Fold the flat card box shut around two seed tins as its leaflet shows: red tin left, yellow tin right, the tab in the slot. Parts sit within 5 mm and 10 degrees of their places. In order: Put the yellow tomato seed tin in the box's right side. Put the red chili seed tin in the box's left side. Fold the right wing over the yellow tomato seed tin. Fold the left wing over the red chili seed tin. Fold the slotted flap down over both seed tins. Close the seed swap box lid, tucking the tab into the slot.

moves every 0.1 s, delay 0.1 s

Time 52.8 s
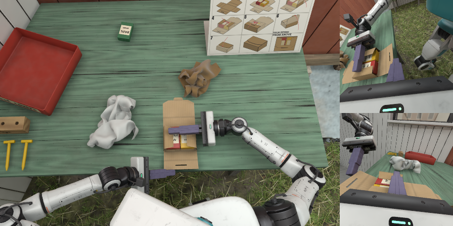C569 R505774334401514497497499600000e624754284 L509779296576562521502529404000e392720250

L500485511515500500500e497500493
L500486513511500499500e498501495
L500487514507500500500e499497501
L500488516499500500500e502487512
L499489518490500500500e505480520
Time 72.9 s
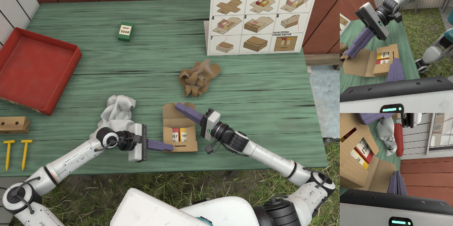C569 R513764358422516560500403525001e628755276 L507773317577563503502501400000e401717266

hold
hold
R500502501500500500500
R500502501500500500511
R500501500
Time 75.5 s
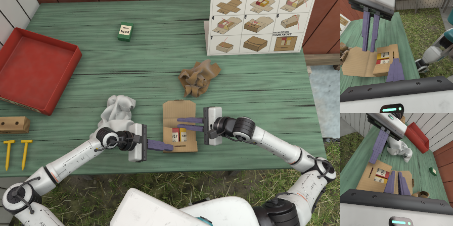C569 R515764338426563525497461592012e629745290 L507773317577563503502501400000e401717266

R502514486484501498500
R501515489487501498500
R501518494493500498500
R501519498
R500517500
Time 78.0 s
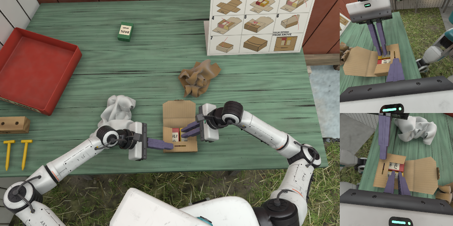C569 R520776332445584499498500600012e619745301 L507773318577563502502501400000e402717266

R498498501
R496494501500499502500
R497486500500499506500
R500481500500500508500
R500487500
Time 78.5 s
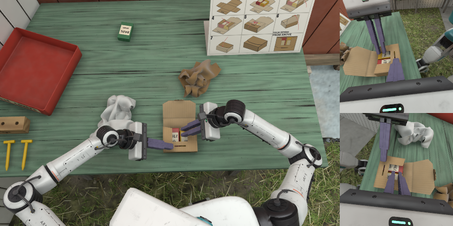C569 R519770333439579499498499600012e621744300 L507773318577563502502501400000e402717266

hold
hold
hold
R504500498500500501540
R507500496500500502540
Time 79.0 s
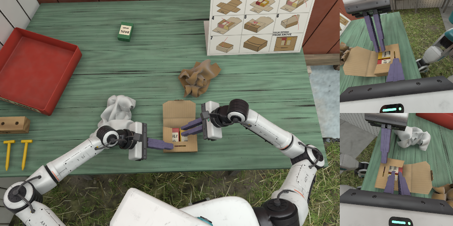C569 R519769332438579499498499600012e622744299 L507773318577563502502501400000e402717266

R509500495500500502540
R510500495500500502540
R510500494499500502540
R509499494499500503540
R509499495500500503540
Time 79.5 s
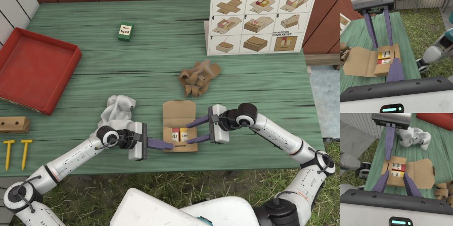C569 R525769329435576499498500600073e630741293 L507773318577563502502501400000e402717266

R509501495500500502540
R506505497500500501527
R503510499
R501512500
R501513500
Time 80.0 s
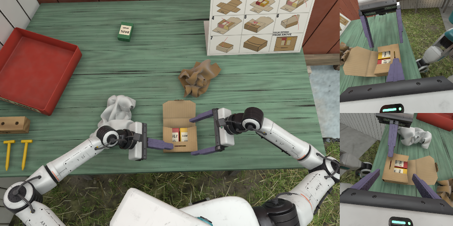C569 R527772327433574499498499600119e634740288 L507773318577563502502501400000e402717266

R500513500
R500511500
R500506501
hold
R500501500
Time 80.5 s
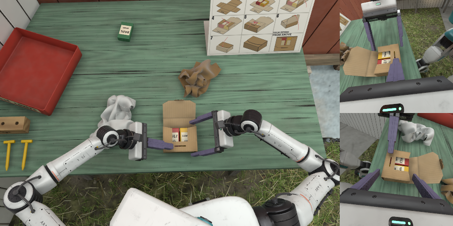C569 R528776327433574499498499600119e634741287 L507773318577563502502501400000e402717266

hold
R500500500500500500474
R500500501 L499504499
R500500502 L499502499
L499501499
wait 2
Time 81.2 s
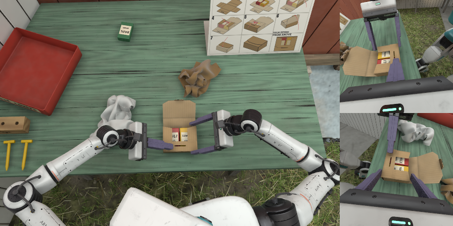C569 R528776328433574499498500600096e634742287 L507773318577564502502500400000e402716266

hold
L500502498
L500503497
L499505498
L499508499
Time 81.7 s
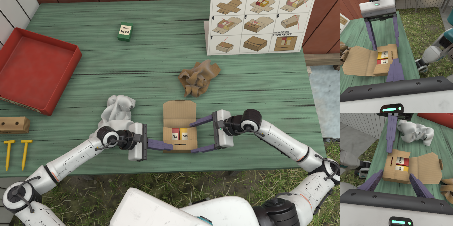C569 R528776328433574499498499600096e634741287 L507773317577564502502501400000e401716266

hold
L499508499
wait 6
R500500500500500500512
hold
hold
hold
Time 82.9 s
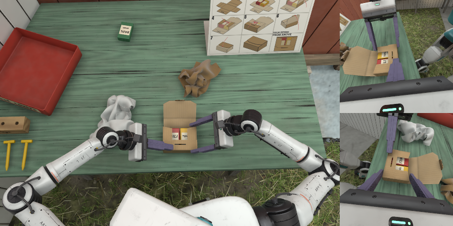C569 R528776328433574499498499600104e634741287 L507773317577563502502501400000e401717266

hold
hold
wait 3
R500498500
R500489500
R500476501
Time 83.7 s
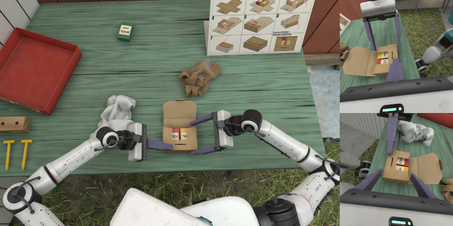C569 R528774327433574499498499600108e634741288 L507773317577563502502501400000e401717266

R499475501
R500487500
hold
hold
hold
R494493513501500501460
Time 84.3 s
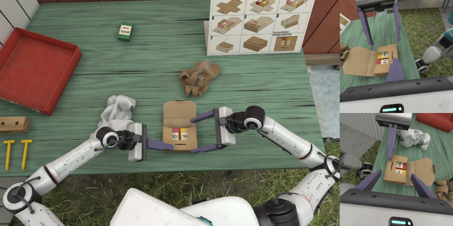C569 R528768327433575499498499600108e634739290 L507773317577563502502501400000e401717266

R489486524503501502460
R488483530504501502460
R488483532505501502500
R489488534504501502460
R491494536503501502460
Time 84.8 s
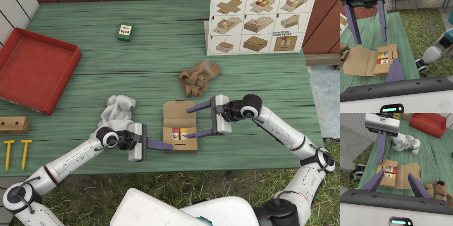C569 R522760341431572504499493600068e624741300 L507773317577563502502501400000e401717266

R493497537503501501460
R493497538503500500460
R492497539503500501460
R492499537502501501478
R494503531499501500500
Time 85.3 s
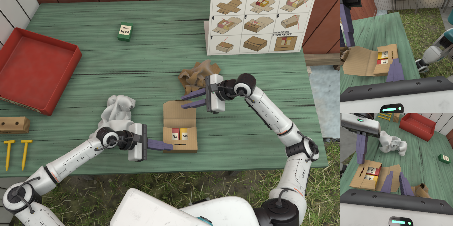C569 R518758362429570508499489599012e613740309 L507773317577563502502501400000e401717266

R497507524494501499500
R499514515489501497500
R500518508485500496500
R500520501484500496500
R500518495487500496500
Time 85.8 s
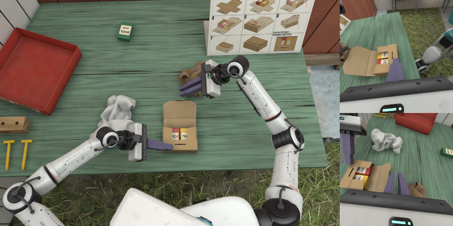C569 R516764371432573494499508600012e602737316 L507773317577563502502501400000e401717266

R500510490493500497500
R500498485498500498500e504505496
R501487475501500498500
R501480466504500499500
R500481462507500500500
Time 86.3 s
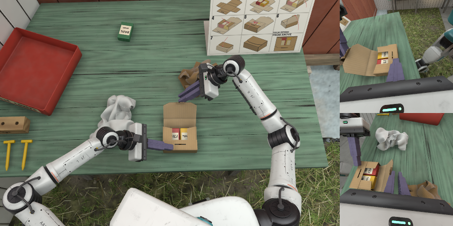C569 R517764361436576488500515599012e606739314 L507773318577563502502501400000e401717266

R500487461508500500500
R499495461508500500500
R499501462508499501500
R500507466508499501500
R500511471508499500500
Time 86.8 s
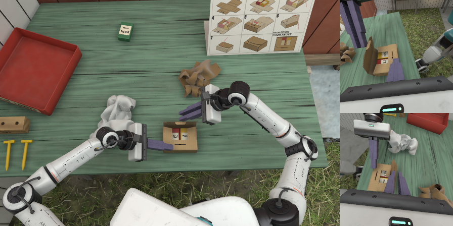C569 R517759340435576502501498600012e619741304 L507773317577563502502501400000e401717266

R500514477508499499500
R500515484508499500500
R500515491506500500500
R500513496504500500500e503507489
R500511500
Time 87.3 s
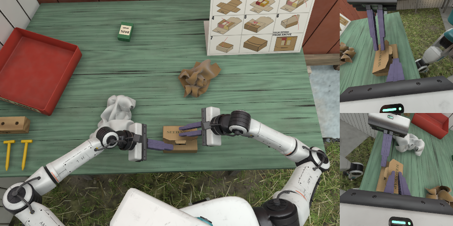C569 R517767330436575513500483599012e625744296 L507773317577563502502501400000e401717266

R500509502501499500500
R500505503
R500502502
hold
hold
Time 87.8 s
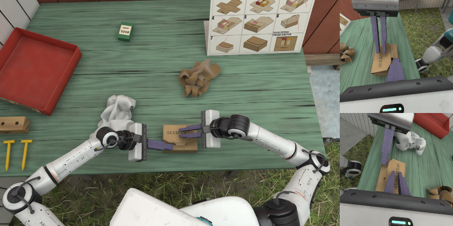C569 R517769331435575513500482598012e625745295 L507773317577563502502501400000e401717266

R500501503
R500501505
R500501505
R500501505
hold
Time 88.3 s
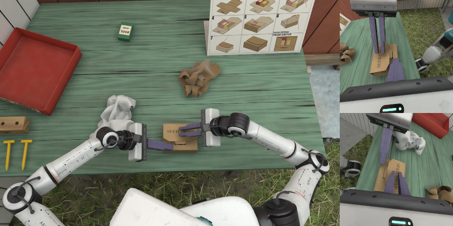C569 R517770333435575513499482598012e625745295 L507773317577563502502501400000e401717266

hold
R500501501
hold
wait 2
R500503500
R500504500
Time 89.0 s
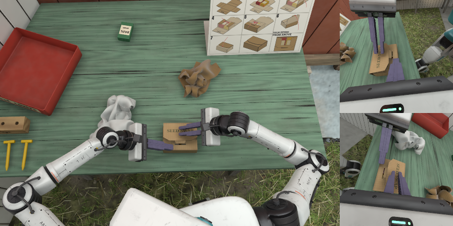C569 R517770333436575513500482598012e625745295 L507773317577563502502501400000e401717266

R500504499
R500504499
R500503498
R499503497
R499502497
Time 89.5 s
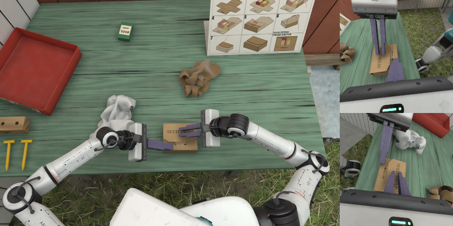C569 R517771332436575513500482598012e625745294 L507773317577563502502501400000e401717266

R500502496
R500503496
R500503497
R500503497
R500504497
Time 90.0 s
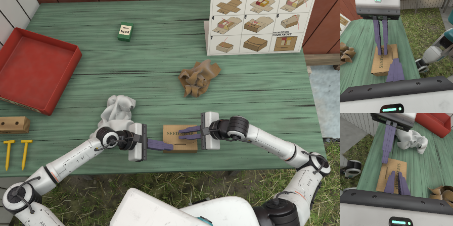C569 R517772330435575514500482598012e626745293 L507773317577563502502501400000e401717266

R500504496
R499504496
R499504496
hold
hold
hold
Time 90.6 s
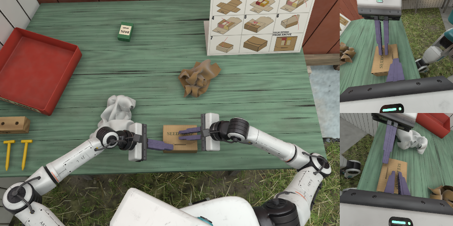C569 R517773330435575515500481598011e626746293 L507773317577563502502501400000e401717266

R500501498499500499540 L500503499499500501540
R500498500498500499540 L499499500499500502540
R502493501498499500540 L497493502499500502540
R506489500499500500538 L494486503500500502540
R516485499498500500500 L484481508500500504540
R525483499496500500500 L474479512500501506535
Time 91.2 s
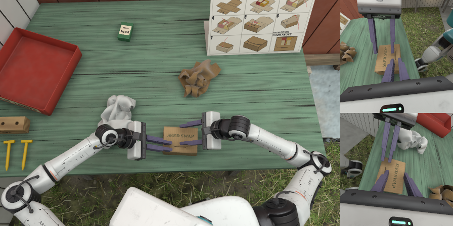C569 R519769329436576513500484599060e629742293 L505769318575566502502500400036e400712266

R533484499494500500500 L467479515500501507500
R538485498493500500500 L464480516500501508500
R539486497493500500500 L468482515500501508500
R537486497494500500500 L475486512500501506500e501483503
R531489498495500500500 L485492507500501504500e500488502
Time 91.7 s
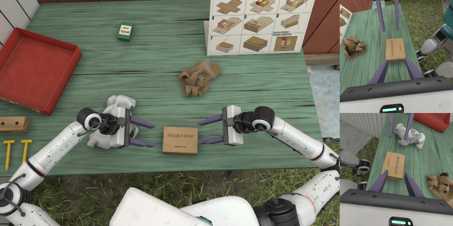C569 R538760328436577504500495600060e644725284 L488758326566575501501500400060e399703265

R523492499496499500500 L494497503
R513495499 L499500501
R505498500499500500500
R502500500
hold
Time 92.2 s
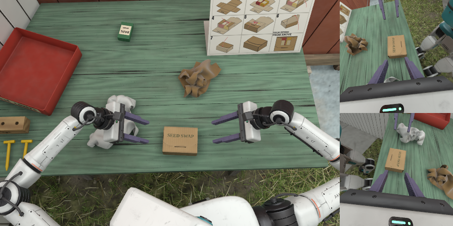C569 R547757328435576500500500600060e648718281 L485757328564577500500500400060e399702266

hold
hold
hold
hold
hold
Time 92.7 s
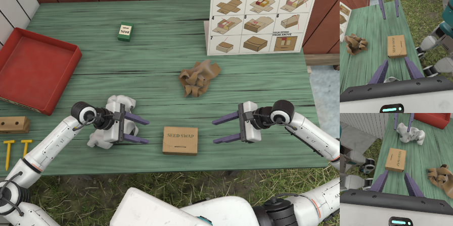C569 R547757328436576500500500600060e648718281 L485757328564577500500500400060e399702266

hold
hold
hold
hold
hold
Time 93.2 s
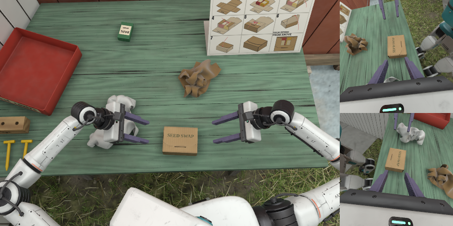C569 R547757328436576500500500600060e648718281 L485757328564577500500500400060e399702266

done
